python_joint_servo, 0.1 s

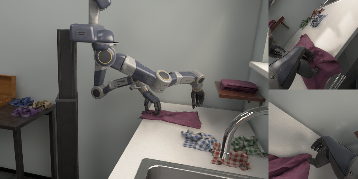R joints 4 69 -62 34 77 -56 -41, 673 -5 970, 2 -2 -100, 53 85 0, 33, tips 15 25 124, 21 72 125, 4 73 125, -13 72 122, -28 75 110. L joints -2 2 -30 109 9 -71 -12, 386 -25 929, 5 -4 -100, -71 70 -6, 36, tips 15 -22 124, 21 -74 125, 4 -73 125, -12 -68 122, -28 -70 109. Torso joints 683. Base. Camera 12 -1367 1442, 18 95 -25, 98 -18 5
right.servo_j([0.074, 1.197, -1.075, 0.593, 1.342, -0.973, -0.714])
right.gripper.move(0.033)
right.move_thumb(0.015, 0.025, 0.124)
right.move_index(0.021, 0.072, 0.125)
right.move_middle(0.004, 0.073, 0.125)
right.move_ring(-0.013, 0.072, 0.122)
right.move_little(-0.028, 0.075, 0.110)
left.servo_j([-0.033, 0.038, -0.527, 1.908, 0.162, -1.245, -0.210])
left.gripper.move(0.036)
left.move_thumb(0.015, -0.022, 0.124)
left.move_index(0.021, -0.074, 0.125)
left.move_middle(0.004, -0.073, 0.125)
left.move_ring(-0.012, -0.068, 0.122)
left.move_little(-0.028, -0.070, 0.109)
torso.move(0.683)
base.move(0.000, 0.000, 0.000)

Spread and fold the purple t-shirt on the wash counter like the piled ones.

right.servo_j([0.037, 1.184, -1.058, 0.526, 1.359, -0.951, -0.821])
right.gripper.move(0.024)
right.move_thumb(0.015, 0.026, 0.124)
right.move_index(0.021, 0.071, 0.125)
right.move_middle(0.004, 0.072, 0.125)
right.move_little(-0.028, 0.074, 0.110)
left.servo_j([-0.033, 0.039, -0.528, 1.903, 0.160, -1.249, -0.210])
left.gripper.move(0.035)
left.move_thumb(0.015, -0.023, 0.124)
left.move_index(0.021, -0.073, 0.125)
left.move_middle(0.004, -0.074, 0.125)
left.move_ring(-0.013, -0.068, 0.122)
left.move_little(-0.027, -0.070, 0.109)
